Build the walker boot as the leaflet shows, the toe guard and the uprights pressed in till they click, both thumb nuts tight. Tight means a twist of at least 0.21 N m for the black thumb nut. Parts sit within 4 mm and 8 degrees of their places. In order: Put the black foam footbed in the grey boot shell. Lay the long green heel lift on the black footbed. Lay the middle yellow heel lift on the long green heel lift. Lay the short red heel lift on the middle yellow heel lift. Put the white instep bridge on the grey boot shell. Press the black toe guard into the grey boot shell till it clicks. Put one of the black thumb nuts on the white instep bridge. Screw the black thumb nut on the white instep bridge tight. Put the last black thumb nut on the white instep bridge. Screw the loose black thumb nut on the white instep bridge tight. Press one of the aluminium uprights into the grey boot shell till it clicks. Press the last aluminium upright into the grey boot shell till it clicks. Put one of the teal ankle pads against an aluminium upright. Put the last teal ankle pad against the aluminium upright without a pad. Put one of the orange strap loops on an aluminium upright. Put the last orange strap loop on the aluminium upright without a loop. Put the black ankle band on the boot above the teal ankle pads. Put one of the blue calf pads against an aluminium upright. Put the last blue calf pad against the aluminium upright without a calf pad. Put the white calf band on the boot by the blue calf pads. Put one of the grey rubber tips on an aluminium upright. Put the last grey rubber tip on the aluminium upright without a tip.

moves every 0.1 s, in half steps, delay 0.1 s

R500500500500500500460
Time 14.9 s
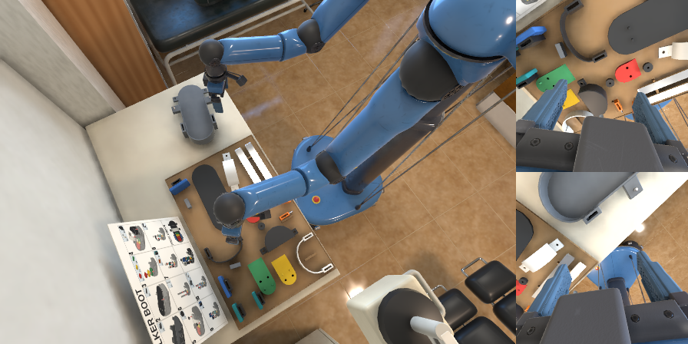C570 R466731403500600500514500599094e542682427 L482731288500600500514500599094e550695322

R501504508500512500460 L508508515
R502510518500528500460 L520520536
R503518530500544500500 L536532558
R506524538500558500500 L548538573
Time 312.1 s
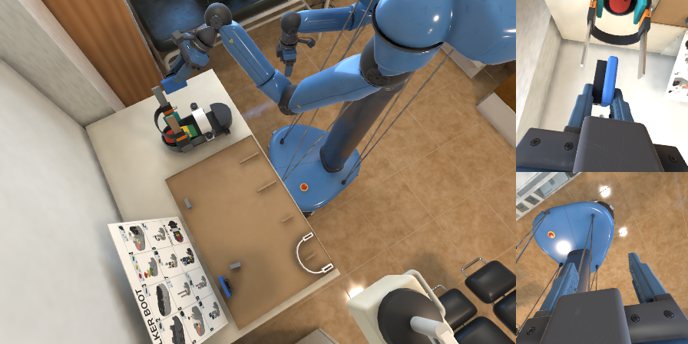C570 R529758459500600500483500599072e608696472 L432694399432567469541500409027e526702383

L485504490
L498500496
L502498500500500502500
hold
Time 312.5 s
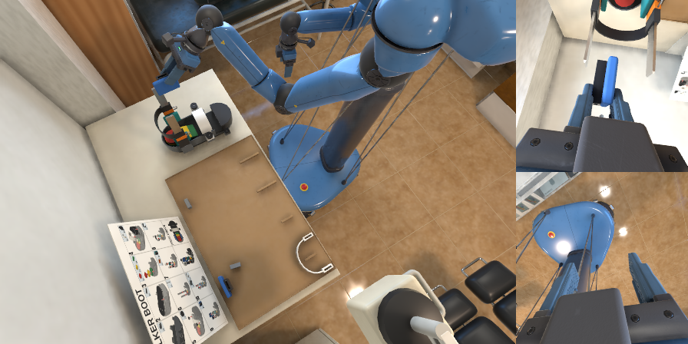C570 R529758459500600500483500599072e608696472 L427694398432567470541500409027e523701383

L498500500
L482504504
L467506508
L457506509
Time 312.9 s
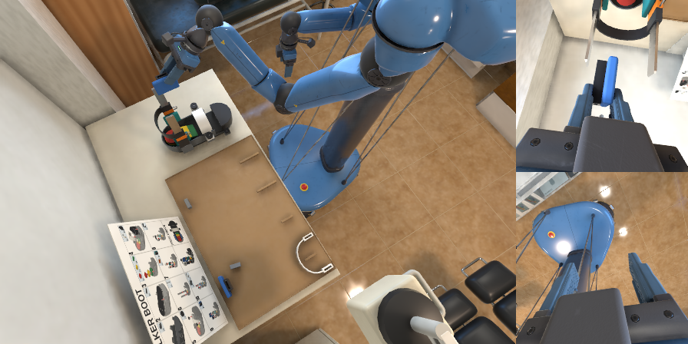C570 R529758459500600500483500599072e608696472 L426694399432567470541501409027e523701383

L455506511
L465506508
L476504505
L488500503
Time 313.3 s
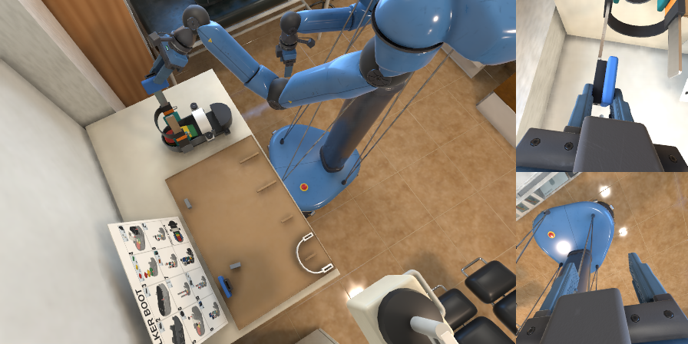C570 R529758459500600500483500599072e608696472 L417696400432567470541500409027e517696385

hold
hold
L502500500
L500504500
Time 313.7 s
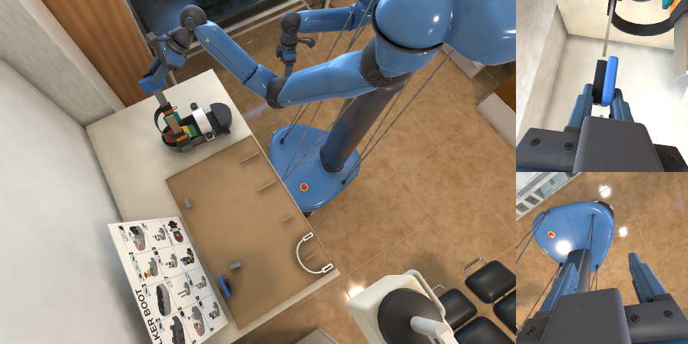C570 R529758459500600500483500599072e608696472 L415696401432567470541501409027e516696385

L500508500
L502512498
L502512498
L500510500502500500500
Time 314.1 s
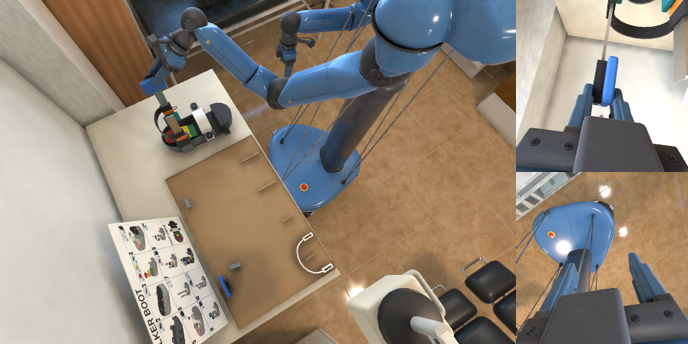C570 R529758459500600500483500599072e608696472 L415698401432567470541501409027e517696384

L500508500
hold
L500502500
hold
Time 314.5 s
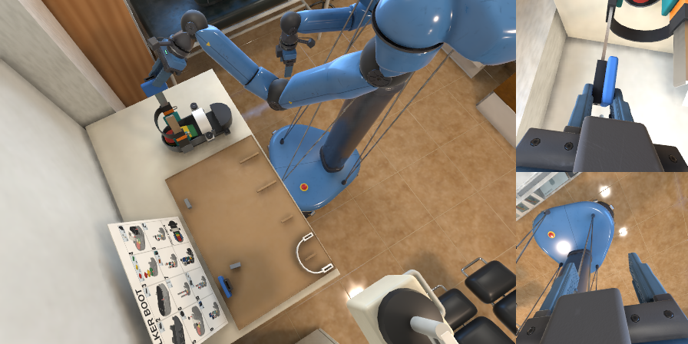C570 R529758459500600500483500599072e608696472 L415700401432567470541501409027e518697384

hold
L500514500
L500530500
L500544500
L500552500
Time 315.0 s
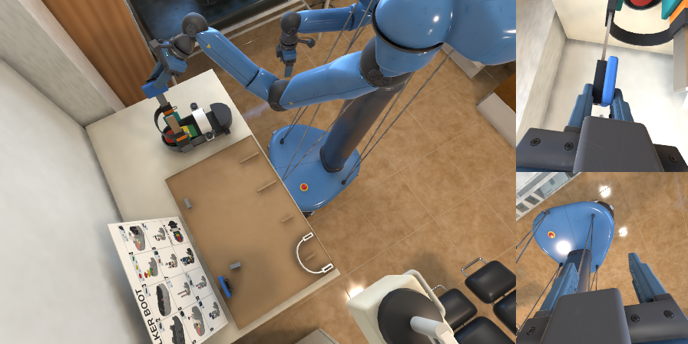C570 R529758459500600500483500599072e608696472 L415703401432567470541501409027e519698383

L500556500
L502554500
L502552500
L500546502
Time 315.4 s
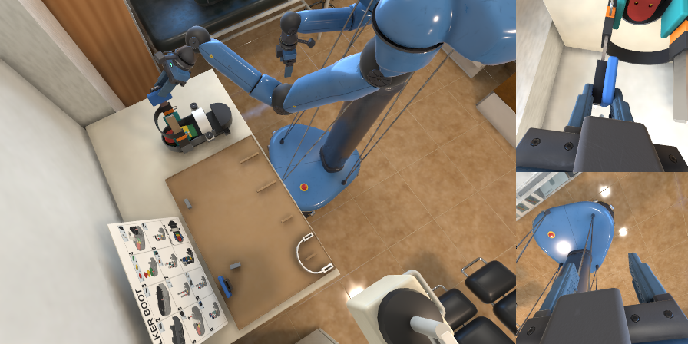C570 R529758459500600500483500599072e608696472 L415715401432567470541501409027e522701382

L500534500
L500522500
L500514500
hold
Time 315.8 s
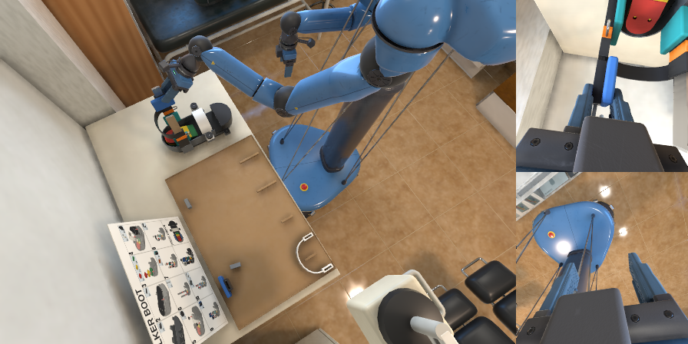C570 R529758459500600500483500599072e608696472 L415723401432567470541501409027e524702381

L500502500
hold
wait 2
L500500500500500500515
L500500500500500500512
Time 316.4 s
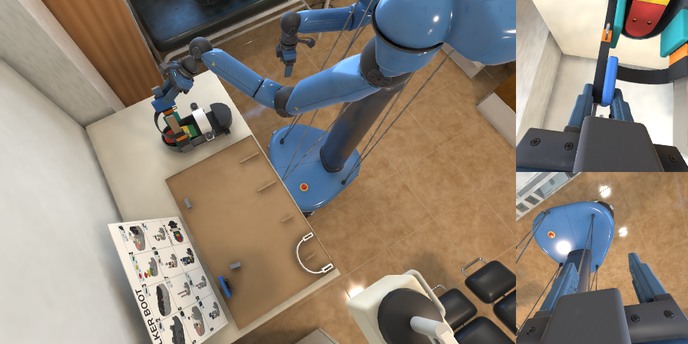C570 R529758459500600500483500599072e608696472 L415725401432567470541501409027e524702381

hold
hold
L500484500
L500460500
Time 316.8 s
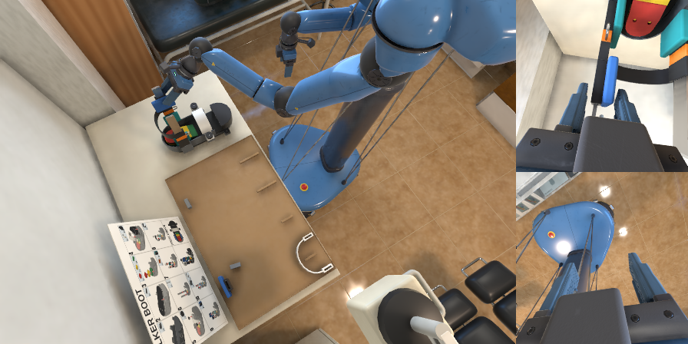C570 R529758459500600500483500599072e608696472 L415725401432567470541501409039e524702381

L500436500
L502418500
L500410496502498502500
L497414490506494501500
